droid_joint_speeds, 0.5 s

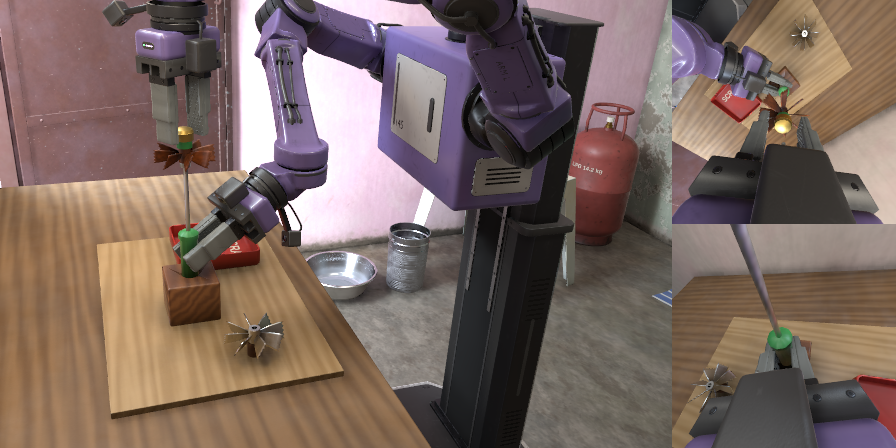R joints 113 -16 59 84 30 65 -88, 548 205 98, 82 28 -50, 33 -94 0, 22. L joints 143 26 44 77 -8 -107 -167, 550 206 276, 0 0 -100, 78 63 0, 42. Torso joints 657. Base. Camera 633 1028 521, -31 -86 -41, -95 31 5

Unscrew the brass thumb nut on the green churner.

[0.00, 0.00, 0.00, 0.00, 0.00, 0.00, 0.00, 1.00, 0.00, 0.00, 0.00, 0.00, 0.00, 0.00, 0.00, 1.00, 0.000, 0.000, 0.000, 0.000]
